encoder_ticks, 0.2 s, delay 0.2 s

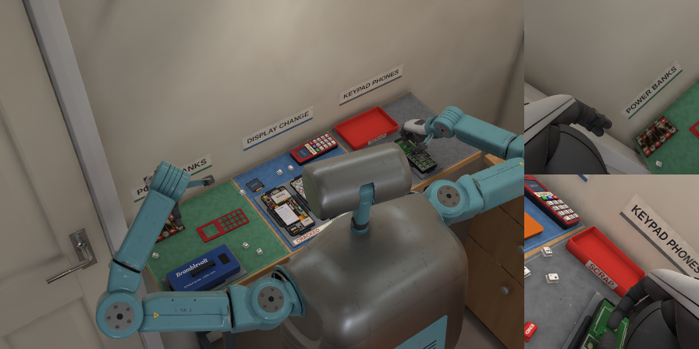R joints 117 102 -119 113 70 -44 22, 426 -493 41, 3 2 -100, 100 -4 3, 0, tips 18 35 106, 19 55 108, 7 45 63. L joints 121 69 -67 123 91 -101 52, 413 299 324, 0 0 -100, -100 0 0, 96, tips 15 12 123, 21 -106 124, 4 -106 125. Torso joints 283. Base. Camera -590 612 1551, 58 -33 -74, -53 -84 -4
3384,3208,689,3336,2843,1543,2295,0,18,35,106,19,55,108,7,45,63,3423,2837,1288,3444,3082,901,2644,96,15,12,123,21,-106,124,4,-106,125,283,0,0,2048

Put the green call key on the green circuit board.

3377,3209,681,3338,2830,1547,2324,0,19,40,104,20,51,105,7,44,63,3423,2837,1288,3444,3082,901,2645,96,15,12,123,21,-106,124,4,-106,125,283,0,0,2048
